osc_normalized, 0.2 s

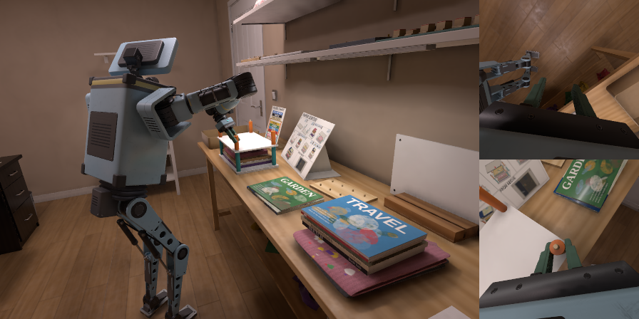R 393 -309 190, 12 -57 -82, -98 -21 0, 23. L 361 299 292, 0 -2 -100, 100 -2 0, 50. Base. Camera -669 -1200 535, 73 61 -31, 62 -78 -7

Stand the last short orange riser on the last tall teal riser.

[0.000, 0.001, -0.033, 0.000, 0.000, 0.000, 1.00, 0.000, 0.000, 0.000, 0.000, 0.000, 0.000, 0.08, 0.000, 0.000, 0.000]
